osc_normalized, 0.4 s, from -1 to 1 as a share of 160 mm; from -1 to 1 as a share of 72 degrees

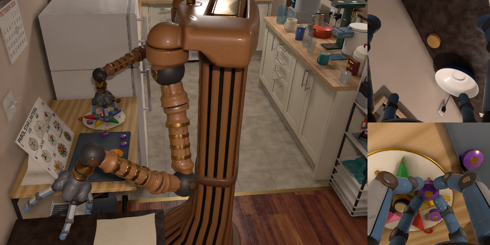R 578 -255 66, 0 0 -100, 87 50 0, 31, tips 0 -25 177, 25 0 177, 0 26 178, -26 -1 178. L 413 626 246, 52 12 -85, -69 -53 -50, 195, tips 0 110 179, 110 0 179, 0 -110 179, -110 0 179. Base. Camera -168 1426 1192, 13 -83 -55, -99 -16 0

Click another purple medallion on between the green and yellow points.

[0.003, 0.001, -0.144, 0.000, 0.000, 0.000, 0.84, 0.000, 0.000, 0.000, 0.000, 0.000, 0.000, 0.000, 0.000, 0.000, 0.000, 0.000, 0.000, 0.000, 0.000, 0.000, 0.000, 0.000, 0.000, -1.00, 0.000, 0.000, 0.000, 0.000, 0.000, 0.000, 0.000, 0.000, 0.000, 0.000, 0.000, 0.000, 0.000, 0.000, 0.000]
